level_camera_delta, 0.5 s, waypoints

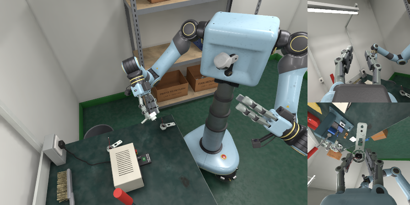R -58 595 531, 32 71 -63, 57 38 73, 39. L 236 401 394, -81 -44 39, 22 39 89, 36. Camera 942, -5 70 71, 100 8 0

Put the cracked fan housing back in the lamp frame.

R430569533534553478490 L500500500500500500500
